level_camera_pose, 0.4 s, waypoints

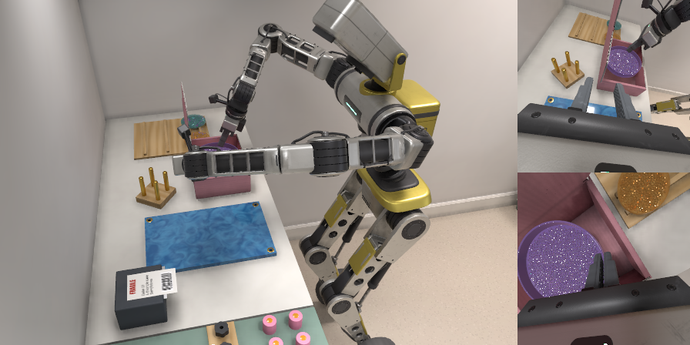R -129 855 1337, -38 92 6, 15 0 99, 4. L -177 718 1026, -18 53 83, 98 0 21, 36. Base. Camera 934, 0 59 81, 100 0 0
R468714584462592506515500599004 L456679506482553583598500521036 B500500500

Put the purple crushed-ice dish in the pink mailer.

R467726584461592506515500599000
